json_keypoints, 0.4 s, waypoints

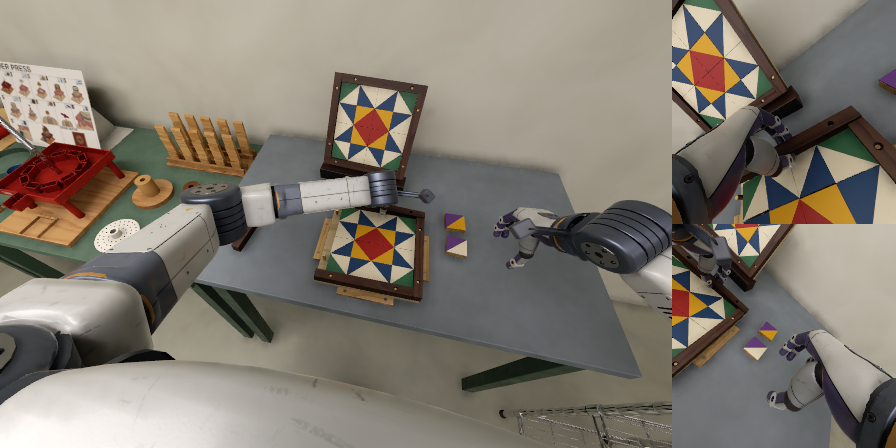R 481 -271 962, -1 0 -100, 100 9 -1, 60, tips 15 9 124, 24 85 125, 6 85 126, -10 40 66, -21 39 60. L 640 -13 847, 8 -4 -100, -100 -2 -7, 17, tips 15 -31 125, 24 -64 126, 6 -64 125, -10 -43 56, -22 -42 51. Base. Head 12 53. Camera 122 16 1432, 58 13 -80, 21 -98 0
{"right": {"points": [481.7, -271.0, 1082.0, 441.0, -274.4, 962.2, 521.0, -267.1, 961.7], "thumb": [15.1, 9.4, 124.2], "index": [23.9, 84.7, 125.4], "middle": [6.3, 84.7, 125.7], "ring": [-10.0, 40.2, 66.0], "little": [-21.2, 38.9, 59.6]}, "left": {"points": [630.7, -7.8, 966.6, 621.0, -12.9, 845.7, 658.4, -12.3, 848.5], "thumb": [15.1, -31.4, 124.5], "index": [23.8, -63.6, 125.7], "middle": [6.1, -64.2, 125.1], "ring": [-9.9, -42.9, 55.9], "little": [-21.7, -41.5, 51.0]}, "base": [0.0, 0.0, 0.000], "head": [0.216, 0.930]}

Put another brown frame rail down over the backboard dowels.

{"right": {"points": [481.4, -270.8, 1082.0, 440.9, -274.2, 962.3, 520.6, -266.9, 961.8], "thumb": [15.0, 9.6, 124.2], "index": [23.9, 85.2, 125.3], "middle": [6.2, 85.4, 125.7], "ring": [-10.0, 40.3, 66.0], "little": [-21.0, 38.8, 59.6]}, "left": {"points": [633.0, -7.5, 964.3, 630.9, -12.4, 843.9, 652.9, -12.9, 845.6], "thumb": [15.9, -44.0, 120.9], "index": [22.7, -56.4, 123.9], "middle": [5.9, -59.0, 123.3], "ring": [-10.0, -42.3, 56.1], "little": [-21.1, -41.1, 51.4]}, "base": [0.0, -0.1, 0.001]}
